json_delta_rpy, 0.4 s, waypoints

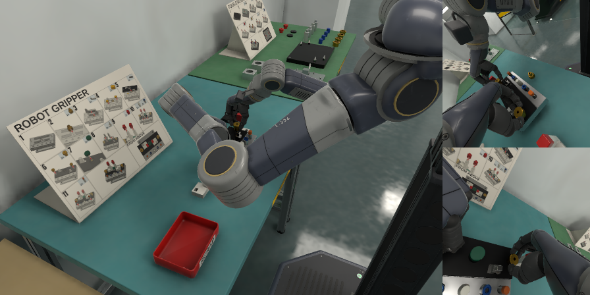R 471 -82 101, -1 0 -100, 94 -35 0, 17, tips 15 31 124, 24 63 125, 7 62 124, -10 40 60, -21 40 54. L 473 79 102, 0 0 -100, 29 96 0, 16, tips 14 -30 124, 24 -62 125, 7 -62 125, -10 -40 60, -21 -39 55. Base. Camera 125 748 701, 35 -71 -62, -90 -44 1

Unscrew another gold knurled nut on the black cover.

{"right": {"position": {"x": -0.3, "y": -0.8, "z": 0.5}, "rotation": {"roll": 0.0, "pitch": -0.1, "yaw": 43.7}, "grip": 0.01, "thumb": {"thumb_x": 1.7, "thumb_y": 21.4, "thumb_z": -7.2}, "index": {"index_x": -2.1, "index_y": -11.2, "index_z": -3.8}, "middle": {"middle_x": -1.0, "middle_y": -8.7, "middle_z": -3.8}, "ring": {"ring_x": 0.0, "ring_y": 1.0, "ring_z": -3.0}, "little": {"little_x": -0.2, "little_y": 1.0, "little_z": -2.9}}, "left": {"position": {"x": -1.8, "y": 0.5, "z": -0.6}, "rotation": {"roll": 0.3, "pitch": -0.4, "yaw": 44.2}, "grip": 0.02, "thumb": {"thumb_x": 4.0, "thumb_y": -21.0, "thumb_z": -7.0}, "index": {"index_x": -1.9, "index_y": 8.9, "index_z": -2.7}, "middle": {"middle_x": -0.7, "middle_y": 10.6, "middle_z": -4.3}, "ring": {"ring_x": 0.0, "ring_y": -1.0, "ring_z": -3.0}, "little": {"little_x": 0.0, "little_y": -1.0, "little_z": -2.0}}, "base": {"forward": -0.1, "left": -0.1, "turn_left": 0.0}}
